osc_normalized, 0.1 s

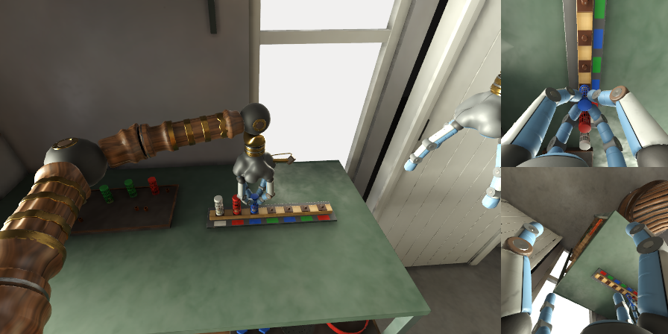R 627 -441 313, 0 0 -100, 0 100 0, 195, tips 0 -110 179, 109 0 179, 0 109 179, -109 0 179. L 701 52 98, 0 -1 -100, -58 -82 1, 23, tips 0 21 178, 20 -1 179, -1 -21 178, -22 1 178. Base. Camera 124 7 664, 79 8 -61, 10 -99 0

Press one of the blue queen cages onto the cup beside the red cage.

[0.000, 0.000, 0.000, 0.000, 0.000, 0.000, -1.00, 0.000, 0.000, 0.000, 0.000, 0.000, 0.000, 0.000, 0.000, 0.000, 0.000, 0.000, 0.000, 0.000, 0.000, -0.003, 0.000, 0.000, 0.000, 0.76, 0.000, 0.009, -0.002, 0.008, 0.000, -0.001, 0.000, 0.000, 0.000, 0.000, 0.000, 0.000, 0.000, 0.000, 0.000]
